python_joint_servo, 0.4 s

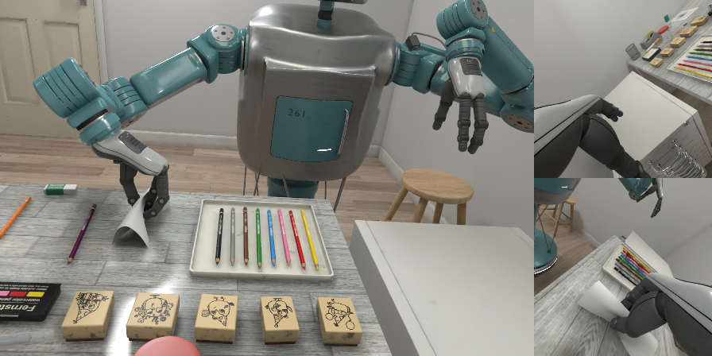R joints 75 47 -27 74 91 -100 -65, 600 -343 29, 1 0 -100, 15 99 0, 0, tips 15 35 125, 21 48 125, 5 52 126. L joints 96 45 -43 132 67 -115 67, 510 200 166, 0 0 -100, -100 0 0, 96, tips 15 12 123, 21 -106 124, 4 -106 125. Torso joints 91. Camera 1203 -201 380, -90 9 -42, 5 99 9
right.servo_j([1.303, 0.822, -0.465, 1.300, 1.586, -1.746, -1.128])
right.gripper.move(0.000)
right.move_thumb(0.015, 0.035, 0.125)
right.move_index(0.021, 0.048, 0.125)
right.move_middle(0.005, 0.052, 0.126)
left.servo_j([1.683, 0.787, -0.747, 2.306, 1.165, -2.016, 1.169])
left.gripper.move(0.096)
left.move_thumb(0.015, 0.012, 0.123)
left.move_index(0.021, -0.106, 0.124)
left.move_middle(0.004, -0.106, 0.125)
torso.move(0.091)

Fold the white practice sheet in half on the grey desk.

right.gripper.move(0.012)
right.move_thumb(0.015, 0.028, 0.125)
right.move_index(0.022, 0.066, 0.128)
right.move_middle(0.004, 0.063, 0.126)
